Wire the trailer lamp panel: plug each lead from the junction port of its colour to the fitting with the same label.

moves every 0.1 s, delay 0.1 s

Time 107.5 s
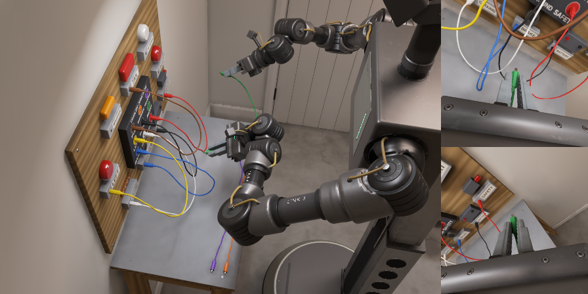C551 R510777553421560510543542580011e613760580 L496787477423563512501483598011e519754395

R486486490488486506500 L475465546491509501500
R477484486489487505500 L469466543491509501500
R467482482490489504500 L465467537492508501500
R457480476492491503500 L461472525494506500500
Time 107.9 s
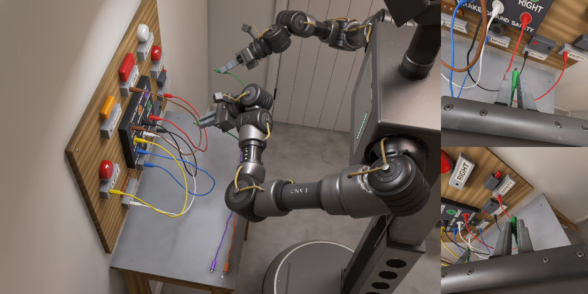C551 R506772550417555490527555579011e615758582 L489775493424564514512493599011e523754411

R450480473494493502500 L460478511496504500500
R446479471 L461485499
R446480471499499501500 L464488492500501501500
R449481473e442496474 L467491489
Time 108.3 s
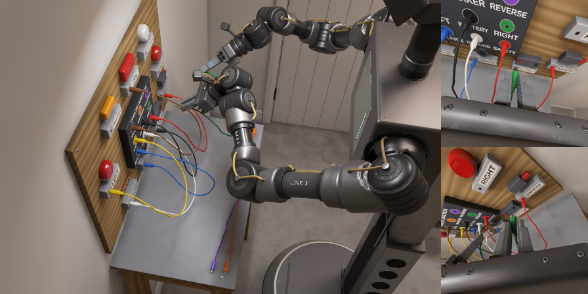C551 R490765542417550475516564575011e595758578 L475765502425565514519501598011e523750419

R454484477e449495475 L471493489
R462486482 L477494492
R473490487 L483496494
R486494493 L491497497
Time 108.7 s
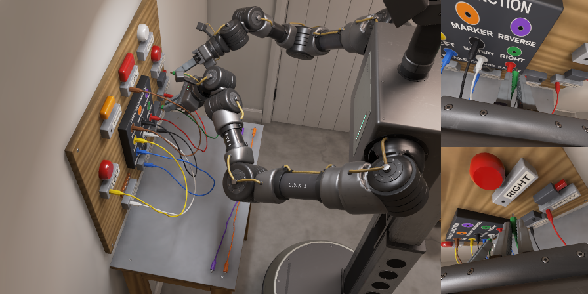C551 R469757531417550474515564575011e575756569 L462762498425565515520500598011e522748417

hold
hold
hold
hold
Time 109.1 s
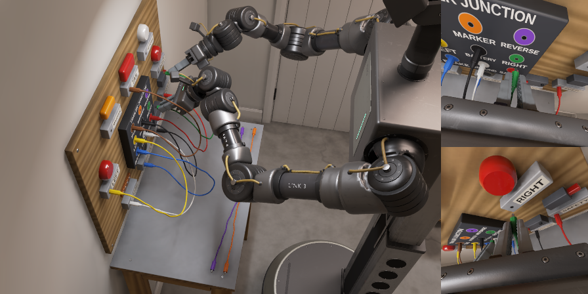C551 R465756530417550475516564575011e571755567 L459761497425564515520500598011e521748417

hold
L499500499
R498500500 L496498499
R496500501 L493497499
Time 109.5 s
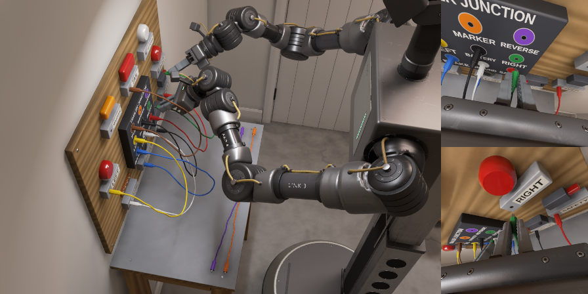C551 R465756530417550475515564575011e571755567 L459761497425564515520500598011e521748417

R493500501 L491497500
R492500501 L491499501
R491500501 L492500501
R492500501 L493500501
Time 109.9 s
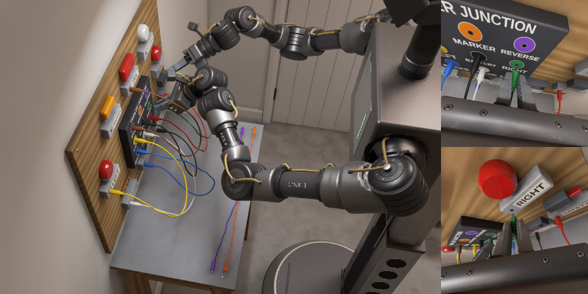C551 R463756530417550475515564575011e570755566 L457761497425564515520501598011e520747418

R492499501500500501500 L493500502
R492500502 L492500502e503499504
R490500502 L490501502500500501500
R488501502500501501500 L488501503
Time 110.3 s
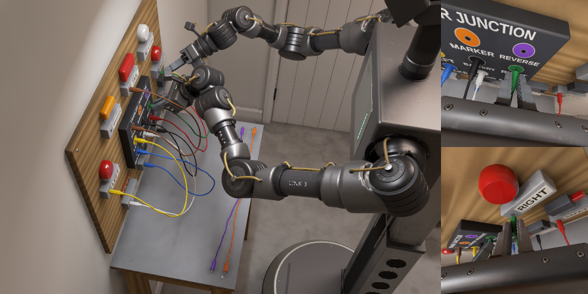C551 R461756530417549475515564575011e569754565 L454761497425565515520501598011e521746419

R486501503 L486501503501501503500
R484501503500501502500 L484501503
R484501503
hold
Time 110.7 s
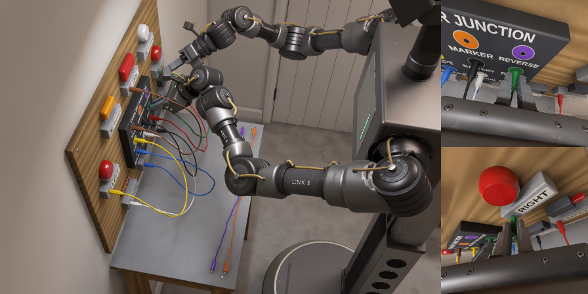C551 R460756531417550474515564575011e567753565 L453761498425564515520501598011e521745420

hold
hold
R492501502 L492501502501500501500
R496500502500501500500 L495500501500500500500
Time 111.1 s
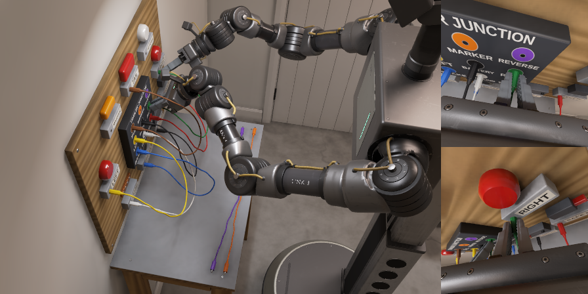C551 R459756531417549474514564576011e567753565 L453761498425564515520501598011e521745420

R499500501 L499500500
R502500500 L502500499
R502500500 L502500499
hold
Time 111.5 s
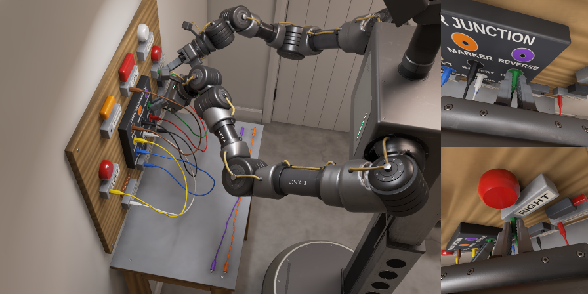C551 R459756531417549474515564575011e568753565 L453761498425564515520501598011e521745419

hold
R500500500 L500500499
R499500500500500500512 L498500500500500499512
R498500500
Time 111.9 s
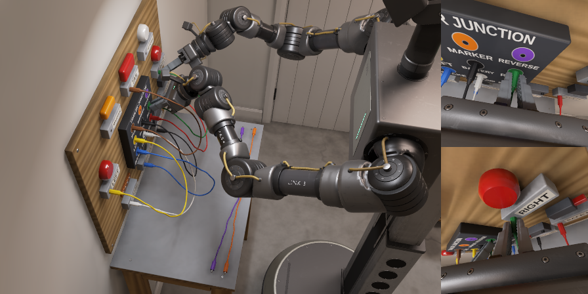C551 R459756531417549475515564575011e568753565 L453761498425564515520501598011e521746419

hold
hold
R501499501 L501499499
R509495502 L508494498
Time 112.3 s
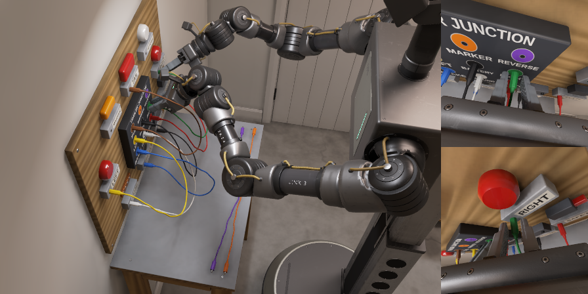C551 R458756531417549475515564575023e568753565 L452761498425564515520501598023e521745420

R517490505 L515488497
R523488506 L521485498
R525489507e513499512 L523484499
R528491508e516499513 L526485500
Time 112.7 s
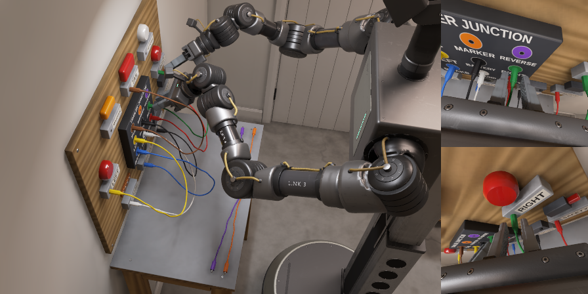C551 R463753532416549475515564575023e571753568 L457757497425564515520500598023e521746418

R530491509e518498515 L528485500
R528492508 L527487501
R523494506 L523489501
R513496503 L514493501
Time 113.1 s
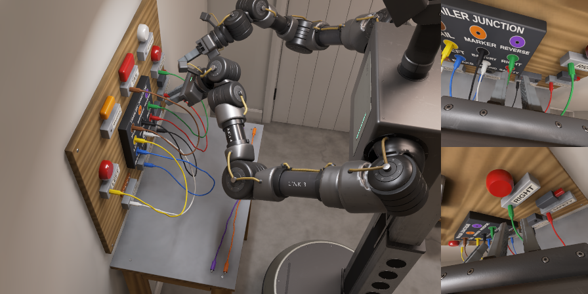C551 R473750535416549475515564575023e577752574 L465752497425564515520500598023e521747418

R505499501
hold
hold
hold
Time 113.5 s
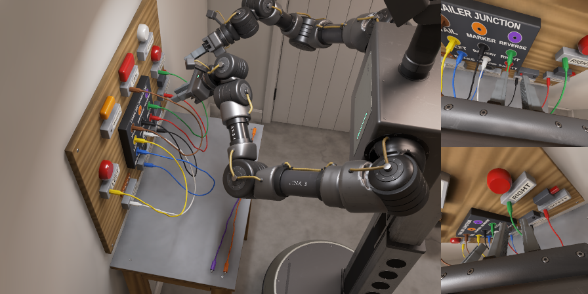C551 R478749536416549475515564575023e580752576 L470750497425564515520501598023e521747419

B499500500
B491500500
B477500500
B461500500
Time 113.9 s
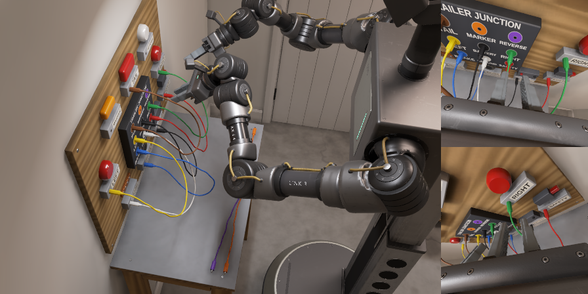C551 R478749536417549475515564575023e581752575 L470750497425565515520501598023e523747419

B450500501
B442500501
B440500501
B441500500
